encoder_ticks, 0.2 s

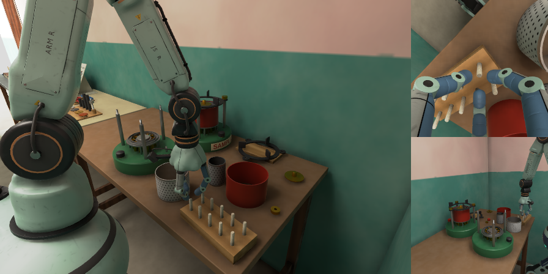R joints 44 7 144 17 23 -61, 182 -196 98, 0 0 -100, 100 5 0, 24, tips 0 -20 147, 17 10 146, -17 10 146. Torso joints 239. Base. Camera -246 -485 506, 79 44 -43, 48 -88 -2
2546,2130,3687,2239,2309,1348,24,0,-20,147,17,10,146,-17,10,146,239,0,0,2048

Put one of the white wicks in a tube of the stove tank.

2544,2133,3690,2238,2301,1352,24,0,-20,147,17,10,146,-18,10,146,239,0,0,2048
